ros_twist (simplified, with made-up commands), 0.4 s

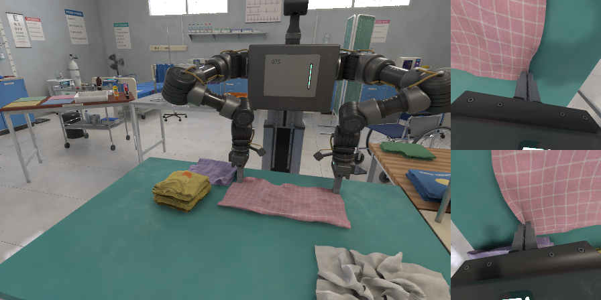R 359 -170 794, 2 0 -100, 100 -8 2, 2. L 371 189 793, 2 -1 -100, -100 8 -2, 2. Base. Camera 1242 -55 1277, -91 -18 -37, -19 98 0

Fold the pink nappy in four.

right_twist: {linear: {x: 0.015, y: -0.013, z: 0.061}, angular: {x: 0.11, y: -0.14, z: 0.00}}
right_gripper: {position: 0.000}
left_twist: {linear: {x: 0.021, y: 0.001, z: 0.058}, angular: {x: -0.12, y: -0.13, z: 0.00}}
left_gripper: {position: 0.000}
cmd_vel: {linear: {x: 0.000, y: 0.000}, angular: {z: 0.000}}
